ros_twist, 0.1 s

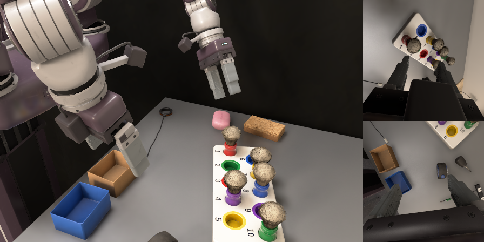R 348 -237 242, 12 29 -95, 91 -41 -1, 94. L 474 117 192, 40 -39 -83, 60 -57 56, 57. Camera 550 -590 545, -22 82 -53, 97 26 0

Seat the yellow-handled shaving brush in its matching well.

right_twist: {linear: {x: 0.000, y: 0.000, z: 0.000}, angular: {x: 0.00, y: 0.00, z: 0.00}}
right_gripper: {position: 0.094}
left_twist: {linear: {x: 0.058, y: -0.058, z: -0.018}, angular: {x: 0.50, y: -0.14, z: -0.75}}
left_gripper: {position: 0.057}
